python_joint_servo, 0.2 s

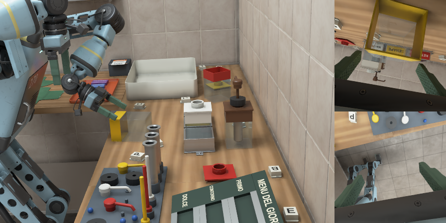R joints 33 108 22 125 -57 102 -139, 311 -389 348, 0 0 -100, 0 -100 0, 110. L joints 129 -9 -129 127 32 -92 -38, 409 -32 105, 84 -15 -52, 18 98 0, 110. Torso joints 424. Base. Camera 668 -1701 684, -4 94 -33, 100 2 -6
right.servo_j([0.571, 1.886, 0.384, 2.183, -1.002, 1.787, -2.424])
right.gripper.move(0.110)
left.servo_j([2.254, -0.155, -2.249, 2.220, 0.550, -1.614, -0.661])
left.gripper.move(0.110)
torso.move(0.424)
base.move(0.000, 0.000, 0.000)

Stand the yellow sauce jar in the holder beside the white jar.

right.servo_j([0.570, 1.886, 0.384, 2.183, -1.002, 1.786, -2.424])
left.servo_j([2.167, -0.147, -2.279, 2.167, 0.480, -1.622, -0.687])
